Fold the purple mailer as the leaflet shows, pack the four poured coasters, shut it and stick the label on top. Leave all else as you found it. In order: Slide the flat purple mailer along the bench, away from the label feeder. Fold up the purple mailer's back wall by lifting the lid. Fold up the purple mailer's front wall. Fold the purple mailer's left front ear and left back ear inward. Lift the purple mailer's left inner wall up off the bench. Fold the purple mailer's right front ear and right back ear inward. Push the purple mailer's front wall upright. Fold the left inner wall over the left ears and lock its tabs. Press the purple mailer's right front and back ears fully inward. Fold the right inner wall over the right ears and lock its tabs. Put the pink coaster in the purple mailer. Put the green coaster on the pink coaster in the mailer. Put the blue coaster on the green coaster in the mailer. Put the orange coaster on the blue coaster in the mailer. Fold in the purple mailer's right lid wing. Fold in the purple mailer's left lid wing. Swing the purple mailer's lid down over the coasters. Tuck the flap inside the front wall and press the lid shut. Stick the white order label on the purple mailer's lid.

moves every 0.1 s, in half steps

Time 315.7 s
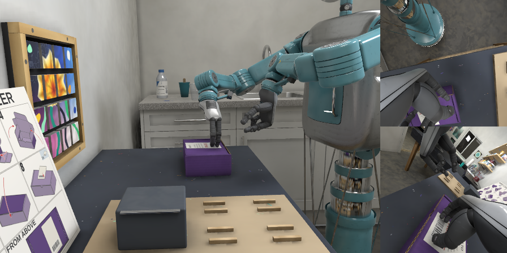C510 R517559508499600499504499400038t514520624i521573625m504574625e553515591 L539543481420542456471410467009t513477624i517450625m506455563e579498427

R507512501
R505502502t503500501
R504488503
R499470503
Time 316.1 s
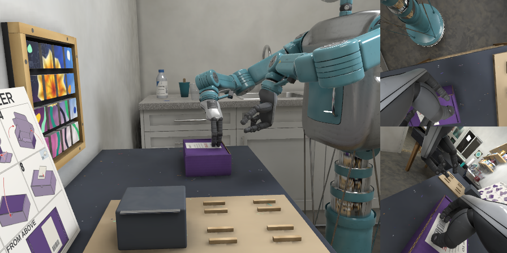C510 R518559508500600500504500400039t516520625i521573625m504574626e553515591 L539544481420542456471410467009t513477624i517450625m506455563e579498427

R496456502t500501500
R496468502t499500500m500499500
hold
hold
